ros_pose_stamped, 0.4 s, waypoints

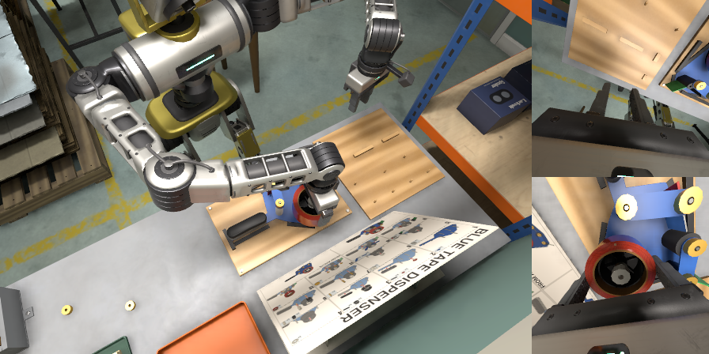R 468 54 916, -1 -2 -100, -96 29 0, 102. L 349 309 1002, 0 0 -100, 5 -100 0, 35. Base. Camera 653 -209 1659, -38 26 -89, 61 79 -3
right_pose: {position: {x: 0.4675, y: 0.0536, z: 0.9161}, orientation: {x: 0.596, y: -0.803, z: 0.006, w: 0.008}}
right_gripper: {position: 0.1015}
left_pose: {position: {x: 0.3495, y: 0.3093, z: 1.0023}, orientation: {x: 1.000, y: 0.024, z: 0.000, w: 0.001}}
left_gripper: {position: 0.0355}
base: {forward: 0.0000, left: 0.0000, turn_left: 0.000}

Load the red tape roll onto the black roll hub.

right_pose: {position: {x: 0.4677, y: 0.0531, z: 0.9057}, orientation: {x: 0.596, y: -0.803, z: 0.008, w: 0.007}}
right_gripper: {position: 0.0939}
left_pose: {position: {x: 0.3493, y: 0.3092, z: 1.0024}, orientation: {x: 1.000, y: 0.024, z: 0.000, w: 0.001}}
